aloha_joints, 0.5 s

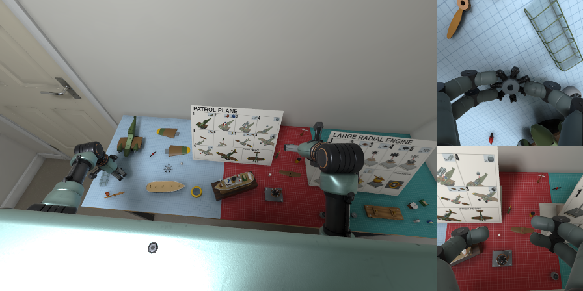R joints -11 7 136 2 -88 92, 459 -264 318, 60 -5 -80, 1 -100 8, 48, tips 0 -34 129, 12 32 130, -12 31 131. L joints 7 33 57 35 -68 -141, 408 528 38, 3 2 -100, 54 84 3, 30, tips 0 25 129, 12 -22 130, -12 -22 130. Torso joints 937. Base. Camera 120 7 863, 50 4 -86, 8 -100 0
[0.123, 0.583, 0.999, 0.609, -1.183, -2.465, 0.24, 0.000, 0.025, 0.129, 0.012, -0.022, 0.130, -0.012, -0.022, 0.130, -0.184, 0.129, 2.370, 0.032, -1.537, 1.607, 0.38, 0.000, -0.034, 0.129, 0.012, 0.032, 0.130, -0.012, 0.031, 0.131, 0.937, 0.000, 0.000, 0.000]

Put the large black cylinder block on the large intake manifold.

[-0.208, 0.605, 1.535, 0.430, -1.052, -1.601, 0.12, 0.000, 0.022, 0.128, 0.012, -0.019, 0.129, -0.012, -0.019, 0.129, -0.182, 0.128, 2.368, 0.032, -1.537, 1.606, 0.38, 0.000, -0.033, 0.129, 0.012, 0.032, 0.130, -0.012, 0.032, 0.130, 0.937, 0.000, 0.000, 0.000]
